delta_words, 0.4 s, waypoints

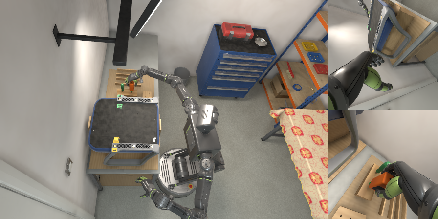R -93 1540 1202, 1 100 0, -100 1 -2, 53, tips 15 14 124, 21 81 126, 4 82 125, -12 83 122, -27 85 109. L 39 1381 266, -58 81 -9, 14 -1 -99, 73, tips 15 -3 125, 21 -91 126, 4 -91 125, -13 -91 122, -27 -92 108. Base. Camera 2486, 11 84 53, 99 -13 0

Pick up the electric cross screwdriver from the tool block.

R right 1 down 14 away 1 tipaway 0 open 2t500498500i500500500m500500500r500500500l500500500 L right 0 close 1t500501500i500500500m500500500r500501500l500500500 B500500500
